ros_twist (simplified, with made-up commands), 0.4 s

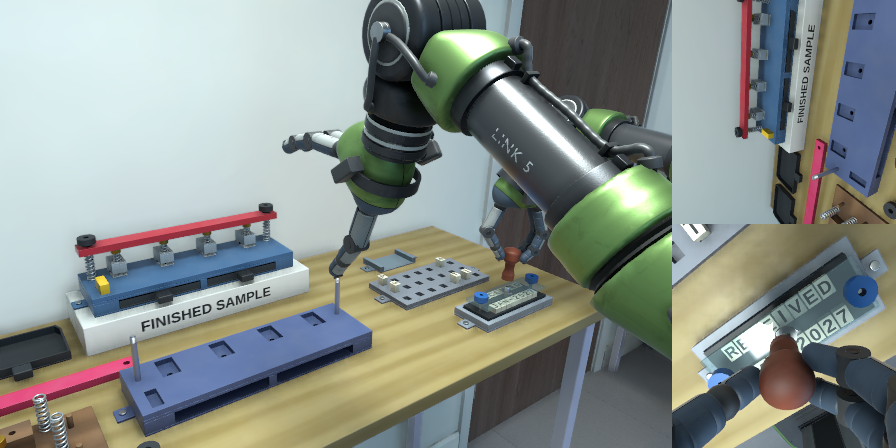R 572 -218 114, 0 0 -100, -49 -87 0, 21, tips 0 -19 144, 12 19 146, -12 19 147. L 520 221 290, 83 0 -55, -55 0 -83, 126, tips 0 75 145, 12 -74 147, -12 -74 147. Base. Camera 42 534 471, 77 -54 -34, -57 -82 2

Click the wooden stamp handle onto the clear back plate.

right_twist: {linear: {x: -0.001, y: -0.002, z: -0.015}, angular: {x: -0.06, y: 0.03, z: 0.00}}
right_gripper: {position: 0.006}
right_thumb: {thumb_x: 0.000, thumb_y: 0.000, thumb_z: 0.000}
right_index: {index_x: 0.000, index_y: 0.000, index_z: 0.000}
right_middle: {middle_x: 0.000, middle_y: 0.000, middle_z: 0.000}
left_twist: {linear: {x: 0.000, y: -0.001, z: 0.000}, angular: {x: 0.00, y: 0.00, z: 0.00}}
left_gripper: {position: 0.126}
left_thumb: {thumb_x: 0.000, thumb_y: 0.000, thumb_z: 0.000}
left_index: {index_x: 0.000, index_y: 0.000, index_z: 0.000}
left_middle: {middle_x: 0.000, middle_y: 0.000, middle_z: 0.000}
cmd_vel: {linear: {x: 0.000, y: 0.000}, angular: {z: 0.000}}
